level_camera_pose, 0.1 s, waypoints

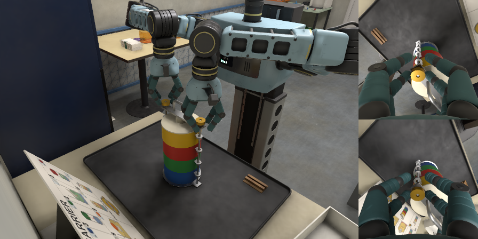R -44 369 692, 0 100 0, 99 0 16, 21, tips 18 -19 131, 19 18 131, -19 20 131, -19 -21 132. L 59 370 551, 0 100 0, -99 1 -16, 20, tips 18 18 131, 19 -18 131, -19 -20 132, -19 20 132. Base. Camera 629, 0 55 84, 100 0 0
R489592423500600500599500516021t500500500i500500500m500500500r500500500 L515592388500600500401501484020t500500500i500500500m500500500r500500500 B500500500

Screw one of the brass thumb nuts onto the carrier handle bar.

R488592423500600500596500529032t500494500i500507500m500506500r500496499 L516593388500600500404500471032t500506500i500493500m500496499r500506499
